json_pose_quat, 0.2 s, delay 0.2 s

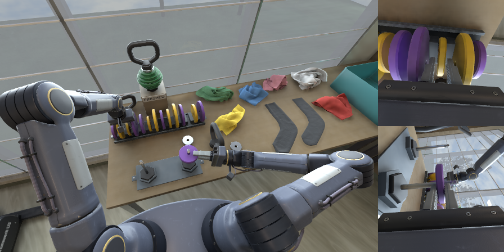R 357 -93 119, 26 97 0, 0 0 100, 14. L 600 226 83, 24 2 -97, -10 100 0, 22. Base. Camera 46 -13 756, 59 -10 -80, -16 -99 0
{"right": {"position": [0.357, -0.093, 0.119], "rotation": [0.090, 0.093, 0.700, 0.703], "gripper": 0.014}, "left": {"position": [0.600, 0.226, 0.083], "rotation": [0.119, -0.049, 0.992, 0.007], "gripper": 0.022}, "base": [0.000, 0.000, 0.000]}

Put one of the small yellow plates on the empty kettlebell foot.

{"right": {"position": [0.357, -0.093, 0.070], "rotation": [0.090, 0.092, 0.697, 0.705], "gripper": 0.000}, "left": {"position": [0.600, 0.227, 0.079], "rotation": [0.120, -0.049, 0.992, 0.006]}, "base": [0.000, 0.000, -0.001]}
